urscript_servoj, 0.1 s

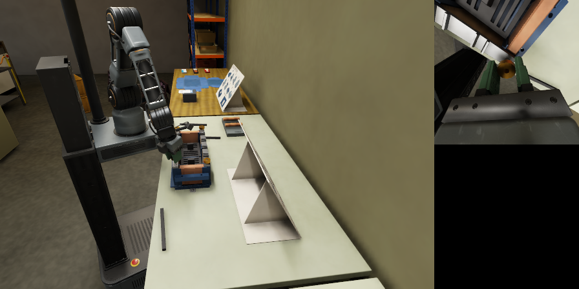R joints 78 18 134 23 32 -121, 162 -298 163, 19 8 -98, 39 -92 0, 29. Torso joints 579. Base. Camera -77 -1053 682, 43 74 -51, 87 -49 2
servoj([1.3641, 0.3147, 2.3467, 0.4002, 0.5526, -2.1091])
rq_move(177)
set_torso([0.579])
set_base([0.000, 0.000, 0.0000])

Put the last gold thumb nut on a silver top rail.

servoj([1.3623, 0.3166, 2.3475, 0.4022, 0.5494, -2.1091])
rq_move(255)
set_base([0.000, 0.000, -0.0003])
